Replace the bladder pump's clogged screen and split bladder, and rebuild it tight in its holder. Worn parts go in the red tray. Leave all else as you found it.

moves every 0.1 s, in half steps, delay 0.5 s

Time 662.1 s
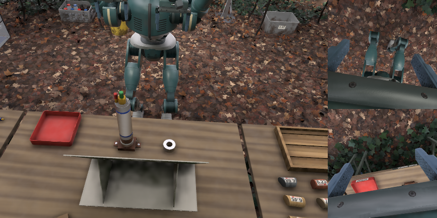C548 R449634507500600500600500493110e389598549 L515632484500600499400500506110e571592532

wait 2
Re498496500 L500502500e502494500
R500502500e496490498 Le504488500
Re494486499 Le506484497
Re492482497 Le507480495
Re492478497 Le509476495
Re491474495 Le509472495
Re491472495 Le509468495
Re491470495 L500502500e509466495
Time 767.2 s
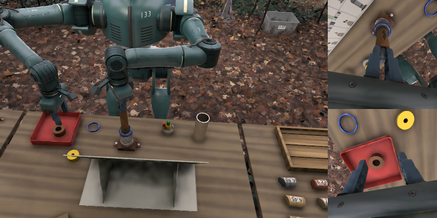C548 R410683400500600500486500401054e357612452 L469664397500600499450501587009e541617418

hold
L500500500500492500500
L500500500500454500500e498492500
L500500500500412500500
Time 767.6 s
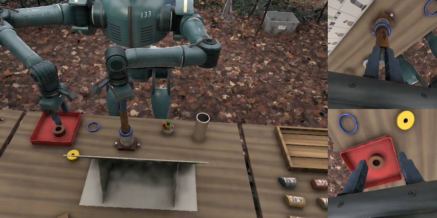C548 R410683400500600500486500401054e357612452 L469664397500600499450501587015e541617418

L500500500500392500500
L500500500500388500500
L500500500500388498500
L500500500498388498500e498484502
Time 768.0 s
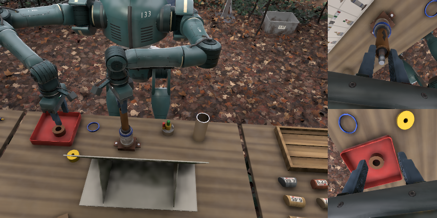C548 R410683400500600500486500401054e357612452 L469664397500600499445501584023e541617418

L500500500498388500500
L500500500500388500500
L500500500500388500500
L500500500498388500500
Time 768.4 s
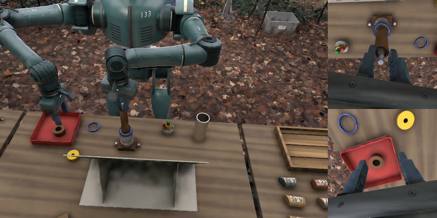C548 R410683400500600500486500401054e357612452 L469664397500600500405500530023e541616418

L500500500498388500500
L500500500500388500500
L500500500500388500500e498486502
L500500500500388500500
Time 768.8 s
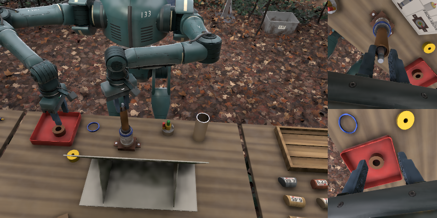C548 R410683400500600500486500401054e357612452 L469664397500600500419500441023e541613419

L500500500498388498500
L500500500498386498500
L500500500500386500500
L500500500500388500500e498482504
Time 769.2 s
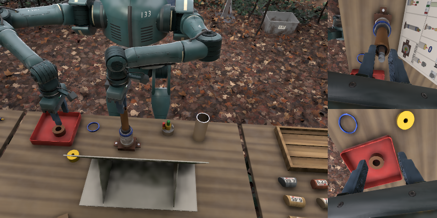C548 R410683400500600500486500401054e357612452 L469664397500600500490500401023e541611419

L500500500498388500500
L500500500498388500500
L500500500500388500500
L500500500500396500500
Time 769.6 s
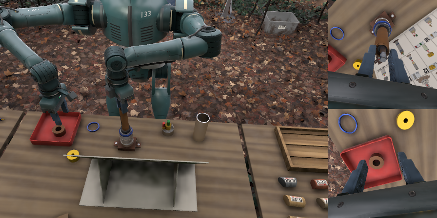C548 R410683400500600500486500401054e357612452 L469664397501600499567499426023e541608420

L500500500500434500500
L498500500500476500500
hold
L500500500500500500477
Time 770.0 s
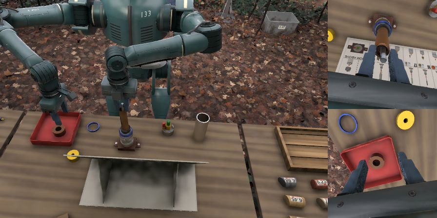C548 R410683400500600500486500401054e357612452 L469664397500600499600500500023e541605420

hold
hold
hold
hold
